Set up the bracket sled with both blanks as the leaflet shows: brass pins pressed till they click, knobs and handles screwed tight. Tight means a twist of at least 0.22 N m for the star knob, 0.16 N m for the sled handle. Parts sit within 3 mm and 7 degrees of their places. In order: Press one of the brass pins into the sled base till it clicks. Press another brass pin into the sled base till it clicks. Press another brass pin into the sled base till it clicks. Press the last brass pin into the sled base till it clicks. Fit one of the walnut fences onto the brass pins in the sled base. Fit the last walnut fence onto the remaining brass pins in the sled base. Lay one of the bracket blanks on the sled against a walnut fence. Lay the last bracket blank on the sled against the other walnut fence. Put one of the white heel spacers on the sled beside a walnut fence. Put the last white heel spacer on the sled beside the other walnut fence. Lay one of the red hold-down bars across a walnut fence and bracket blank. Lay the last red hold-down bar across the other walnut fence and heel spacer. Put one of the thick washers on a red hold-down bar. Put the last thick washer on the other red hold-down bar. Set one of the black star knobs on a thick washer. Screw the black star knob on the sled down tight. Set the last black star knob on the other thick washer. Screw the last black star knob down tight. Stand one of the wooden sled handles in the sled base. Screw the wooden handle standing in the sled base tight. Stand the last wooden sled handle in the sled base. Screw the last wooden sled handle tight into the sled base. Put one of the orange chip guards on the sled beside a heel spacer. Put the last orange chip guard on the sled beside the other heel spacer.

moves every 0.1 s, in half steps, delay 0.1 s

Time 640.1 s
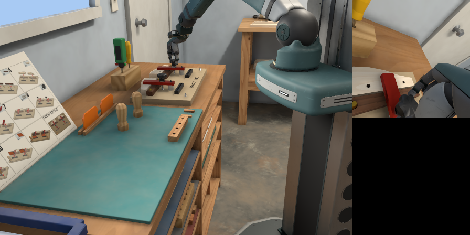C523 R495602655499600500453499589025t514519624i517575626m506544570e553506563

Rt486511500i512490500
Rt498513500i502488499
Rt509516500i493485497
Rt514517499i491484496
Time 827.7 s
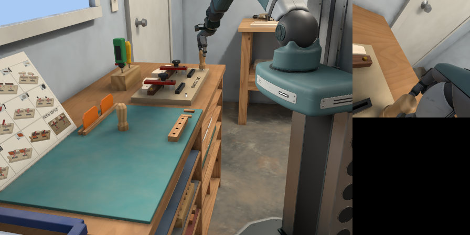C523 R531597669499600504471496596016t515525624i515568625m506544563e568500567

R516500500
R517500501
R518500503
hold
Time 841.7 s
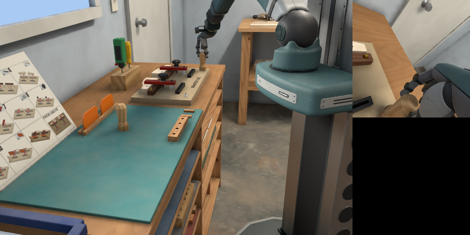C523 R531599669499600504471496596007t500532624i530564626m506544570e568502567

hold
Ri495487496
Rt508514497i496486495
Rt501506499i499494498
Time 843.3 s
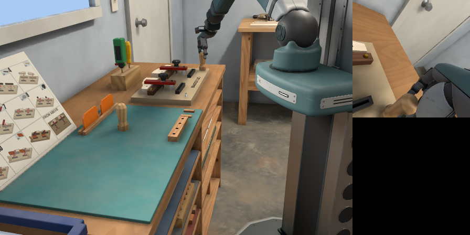C523 R531599669499600504471496596018t514525624i516572626m506543574e568502567

Ri500497499
Rt501508498i501491498m500500498
Rt502514496i502486496m500500497
Rt502516495i502484496
Rt501516496i502484496m500500497
Rm500500497
Rm500500497
Rm500500497
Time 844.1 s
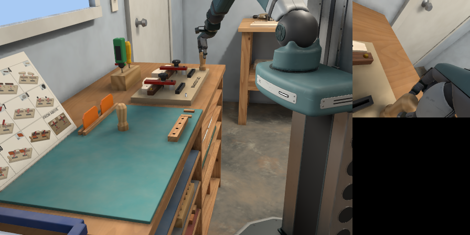C523 R531599669499600504471496596015t515527624i515570625m506543570e568502567

hold
Rm500500497
hold
Rm500500497
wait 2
Rm500501499
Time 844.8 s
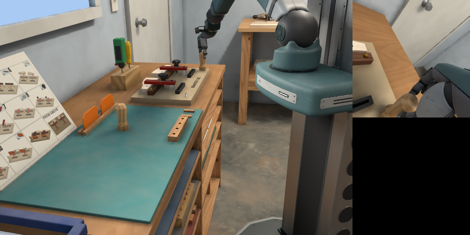C523 R531599669499600504471496596015t515527624i515570625m506543564e568502567

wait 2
Rt501514497i501486497m500500501
Rt500500499i500500499m500499502
Rt500495500i501505500m500499503
Rt495496500i506504500m500500503
Rt487500500i512500500m500500503
R515500500t482506500i516494500
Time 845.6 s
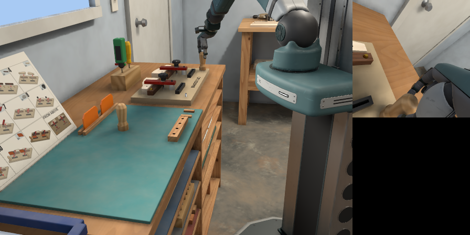C523 R531599669499600504471496596021t512523624i519574625m506544567e568502567

Rt484509499i514491500m500500502
Rt494511500i506490500
Rt505514500i497487498
Rt513517499i492484496m500500501
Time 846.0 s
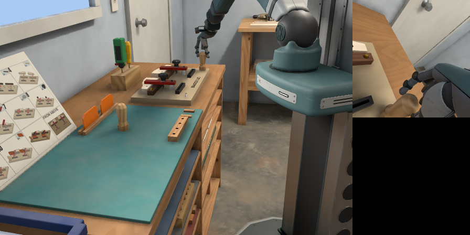C523 R531599669499600504471496596009t495531624i534566625m506544569e568501567

Rt516511500i492487497
Ri492488496m500500501
Rt514510499
Rt513511497i491488495m500500501
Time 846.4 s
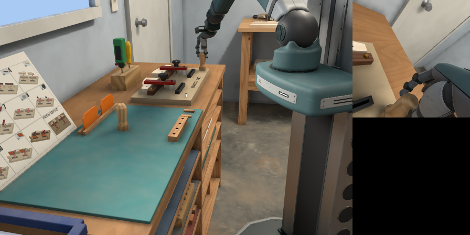C523 R531599669499600504471496596006t502532626i531564626m506544570e568501567

Rt514513496i491488495
Rt515514495i491487495
Rt514516494i492486495
Rt512518494i493485495
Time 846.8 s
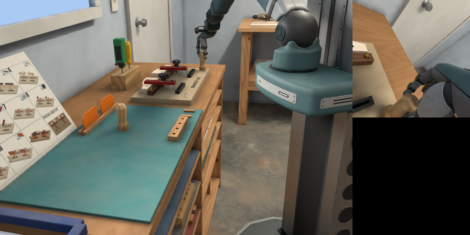C523 R531599669499600504471496596013t509528625i523568626m506544570e568501567

Rt510518494
Rt502500499i495501500
Rt500497499i498503500
Rt498495500i498505500
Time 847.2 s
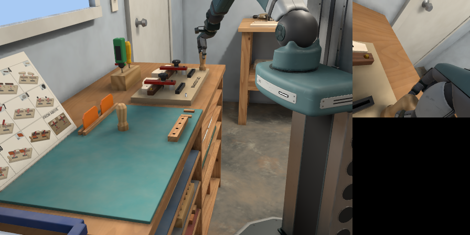C523 R531599669499600504471496596016t518527625i515571626m506544570e568502567

Rt496497500i502503500
Rt489499500i509500500
Rt482504500i516495500
Rt481509499i517491499
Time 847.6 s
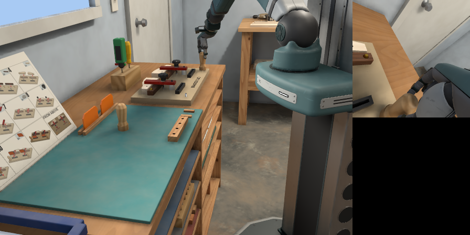C523 R531599669499600504471496596021t511523625i520574626m506544570e568501567

Rt488510499i511491499
Rt500513500i501489499
Rt510516499i494485497
Rt513516499i491484496
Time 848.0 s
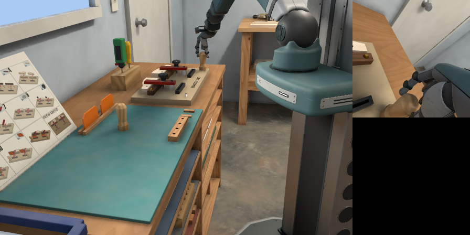C523 R531599669499600504471496596005t497534624i533564625m506544570e568501567

Rt515510500i493488497
Rt515510499i492488496
Rt515510498i491488495
Rt516511497i491487495
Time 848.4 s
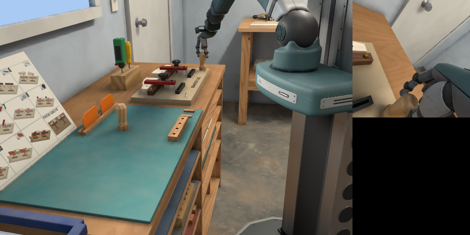C523 R531599669499600504471496596006t500533625i530565626m506544570e568501567

Rt516513496i491487495
Rt516514495i492486495
Rt515516495i493485495
Rt513517494i494483495
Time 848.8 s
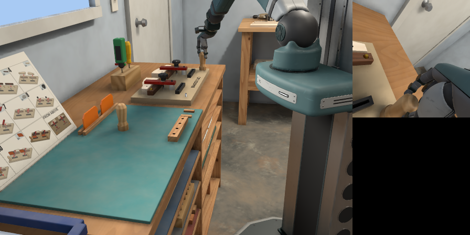C523 R531599669499600504471496596014t509528625i521570626m506544570e568501567

Rt511518494
Rt504499499i497501499
Rt501496500i499504500
Rt499495500i501504500
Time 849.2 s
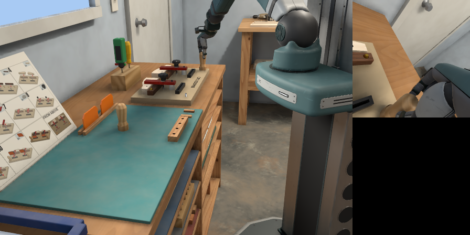C523 R531599669499600504471496596016t517526624i514572625m506544570e568502567

Rt492497500i506502500
Rt485502500i514498500
Rt481507500i518493500
Rt485510499i514490499
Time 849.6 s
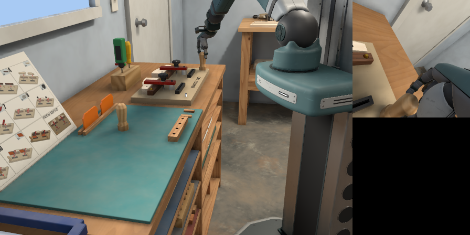C523 R531599669499600504471496596021t510523625i520574625m506544570e568501567

Rt495512499i505489499
Rt507515499i496486497
Rt512516499i491484496
Rt515510500i492488497
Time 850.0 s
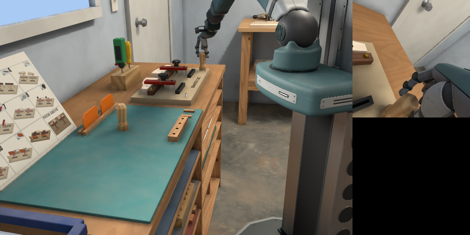C523 R531599669499600504471496596004t498535624i533563625m506544570e568501567

hold
Rt515510499i492488496
R515502502t515511497i492488495
Rt515512496i491487495
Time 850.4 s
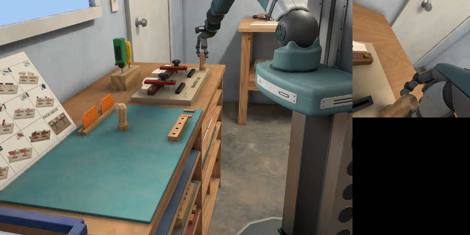C523 R531599669499600504471496596007t502532625i529565626m506544570e568501567

Rt515514495i491487495
Rt515515495i492485495
Rt514517494i494484495
Rt512518494i496483495
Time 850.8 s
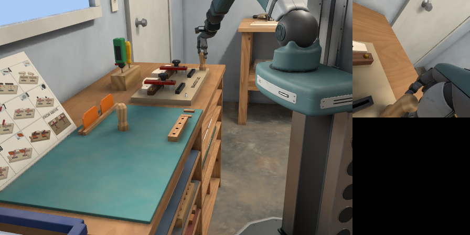C523 R531599669499600504471496596014t510528625i519570626m506544570e568501567

Rt505499500i496501500
Rt503497500i498503500
Rt501495500i499504500
Rt496497499i503503499
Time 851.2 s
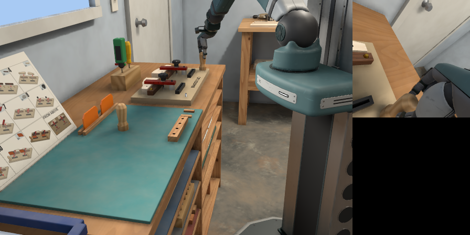C523 R531599669499600504471496596018t516526625i514573626m506544570e568501567

Rt488500500i511500500
Rt482505500i517495500
Rt482509499i517491500
Rt490511499i509490499
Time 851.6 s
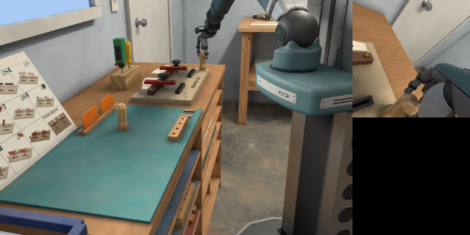C523 R531599669499600504471496596018t502525625i528572626m506544570e568501567

Rt502513499i499487498
Rt511516499i492484496
Rt513515499i491484496
Rt515510500i493488497
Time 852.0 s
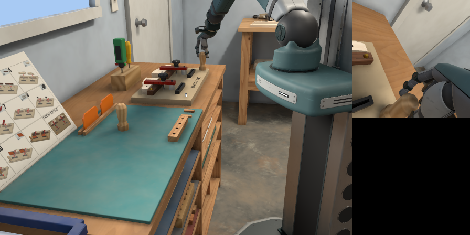C523 R531599669499600504471496596003t498535624i532563625m506544570e568501567

Rt515510499i492488496
Rt516510498i492488495
Rt516511497i491488495
Rt516513496i491487495
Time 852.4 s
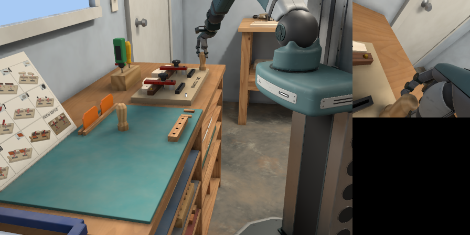C523 R531599669499600504471496596008t502532625i529566626m506544570e568501567

Rt515514495i491486495
Rt514516494i492485495
Rt513517494
hold
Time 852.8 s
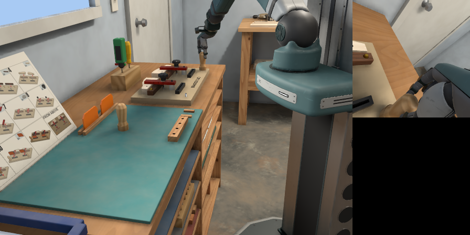C523 R531599669499600504471496596014t512528625i517570625m506544570e568502567

Rt504498500i498502500
Rt501495500i498505500
Rt498495500i500504500
R515500502t491498500i508501500
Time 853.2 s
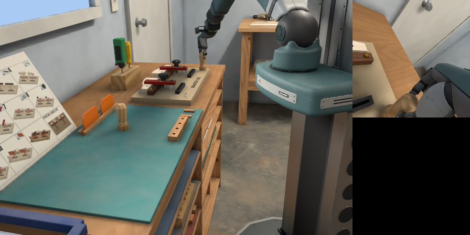C523 R531599669499600504471496596019t516525625i514574625m506544570e568501567

Rt484503500i516496500
Rt481508500i518492500
Rt487510499i513491499
Rt498512500i503489499
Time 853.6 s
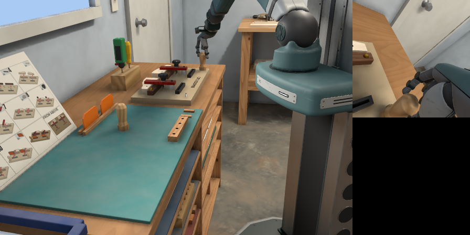C523 R531599669499600504471496596015t499527625i531570626m506544570e568502567

Rt508515499i494486497
Rt513517499i491484496
Rt515511500i492488497
Rt515510499i492488496
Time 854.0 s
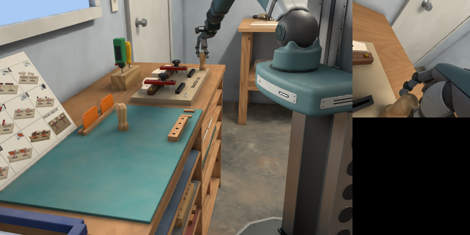C523 R531599669499600504471496596004t498535625i532563625m506544570e568501567

Rt515511498
Rt514512497i491487495
Rt514513496i491487495
Rt515514495i491487495
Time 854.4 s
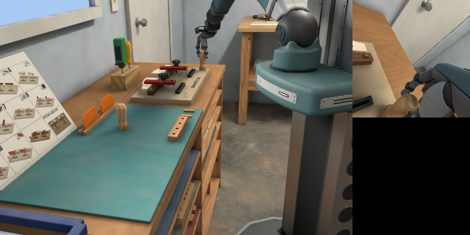C523 R531599669499600504471496596010t503531625i527566626m506544570e568502567

Rt515516494i493485495
Rt513517494i494484495
Rt511518494
Rt504499500i497501500
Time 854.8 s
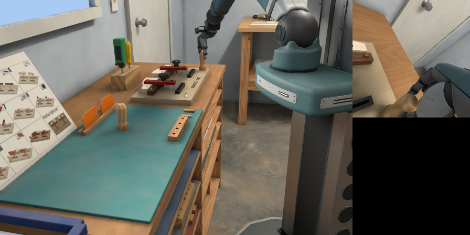C523 R531599669499600504471496596015t514527625i516570625m506544570e568502567

Rt502496500i499504500
Rt500495500i500505500
Rt495497500i505503500
Rt486501500i512499500
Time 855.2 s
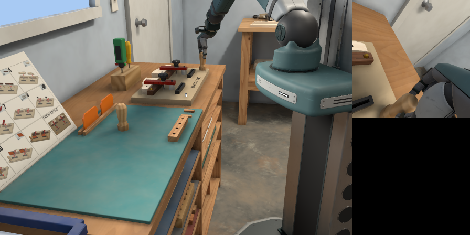C523 R531599669499600504471496596021t516524625i514574625m506544570e568502567

Rt481507500i518493500
Rt483510499i516491500
Rt493511499i507490499
Rt505514499i497487498
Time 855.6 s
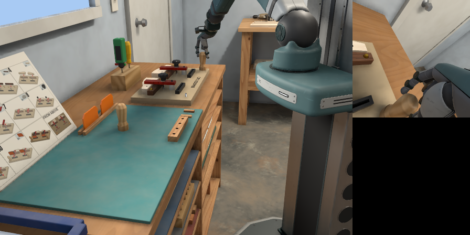C523 R531599669499600504471496596012t496529625i533568626m506544570e568502567

Rt512516499i491484496
Rt515511500
Ri493488496
Rt515510499i492488496
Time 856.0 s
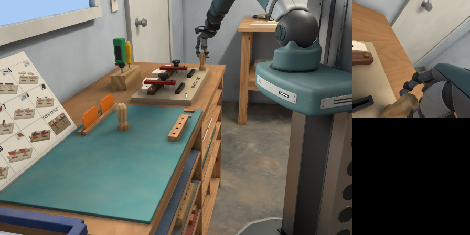C523 R531599669499600504471496596005t499534625i531564626m506544570e568501567

Rt515511497i492488495
Rt515512496i491487495
Rt515514495i492486495
Rt515515495i492486495
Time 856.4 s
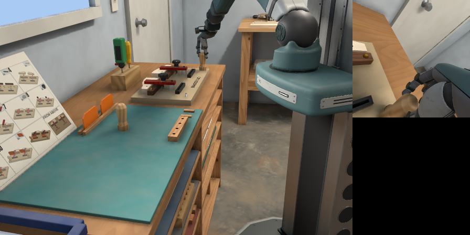C523 R531599669499600504471496596011t505530625i526567626m506544570e568502567

Rt514517494i493485495
Rt512518494
Rt505500500i495501500
Rt503497500i498503500
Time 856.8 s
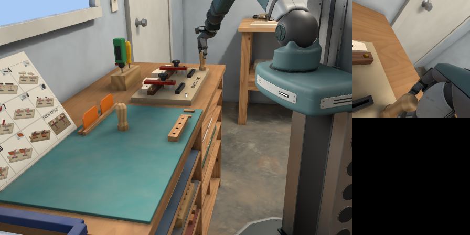C523 R531599669499600504471496596015t514527625i516570625m506544570e568502567

Rt502495500i499504500
Rt498496499i502503499
Rt490499500i509500500
Rt483505500i516496500
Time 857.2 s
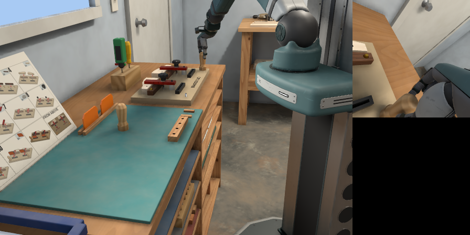C523 R531599669499600504471496596021t515523625i516574625m506544570e568501567

Rt481509499i517492500
Rt488510499i511491499
Rt500513500i501488499
Rt510516499i494485497
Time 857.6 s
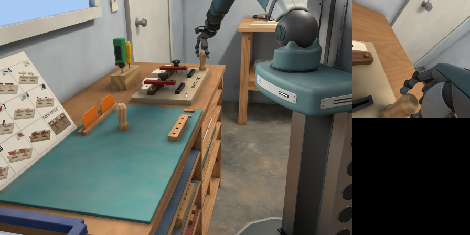C523 R531599669499600504471496596009t496531624i534566625m506544570e568502567

Rt513516499i491484496
Rt514510500i492488497
Rt514510499i492488496
Rt515511498i492488495
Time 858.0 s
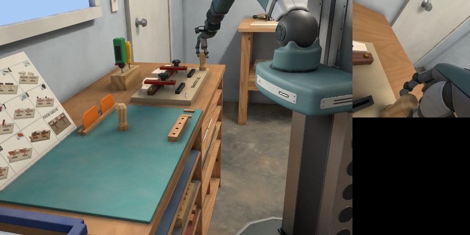C523 R531599669499600504471496596006t500533625i531564626m506544570e568501567

Rt514512497i492488495
Rt514514496i491487495
Rt514515495
Rt513516494i493485495
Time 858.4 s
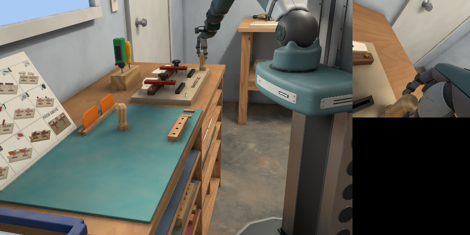C523 R531599669499600504471496596011t506529626i526567626m506544570e568502567

Rt511518494i494484495
Rt510518494
Rt502499499i497502499
Rt499496499i499505500
